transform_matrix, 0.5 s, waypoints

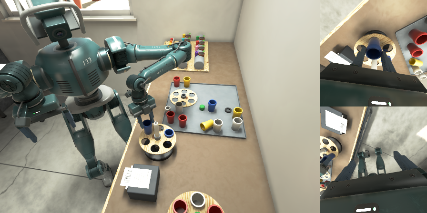R 398 -123 333, 0 0 -100, 0 -100 0, 110. L 369 205 150, 19 2 -98, -12 99 0, 45. Base. Camera 905 37 777, -66 30 -69, 46 88 -6
right matrix: 1.000 -0.001 0.000 0.398 -0.001 -1.000 0.000 -0.123 0.000 0.000 -1.000 0.333; gripper: 0.110
left matrix: -0.975 -0.117 0.191 0.369 -0.115 0.993 0.022 0.205 -0.192 -0.001 -0.981 0.150; gripper: 0.045
base: 0.000 0.000 0.000

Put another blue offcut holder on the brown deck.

left matrix: -0.975 -0.116 0.192 0.368 -0.114 0.993 0.021 0.205 -0.193 -0.002 -0.981 0.105; gripper: 0.032
